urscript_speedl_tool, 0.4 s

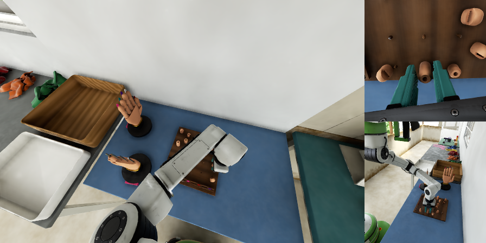R 155 599 121, 0 100 0, 15 0 99, 28. Base. Head 10 59. Camera 1439, 0 86 52, 100 0 0

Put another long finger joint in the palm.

speedl(in_tool([0.000, 0.000, 0.000, 0.00, 0.00, 0.00]), a=5)
rq_move(229)
set_base([0.000, 0.000, 0.000])
set_head([0.00, 0.00])
